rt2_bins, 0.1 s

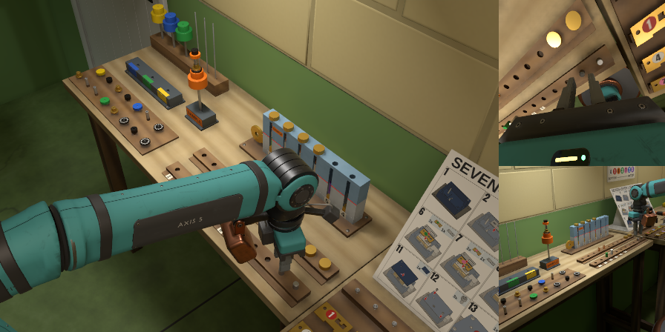R 444 -155 51, 0 0 -100, -62 -78 0, 24. Camera -64 -468 885, 57 44 -70, 60 -80 -1

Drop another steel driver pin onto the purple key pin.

0 127 128 126 128 128 128 200
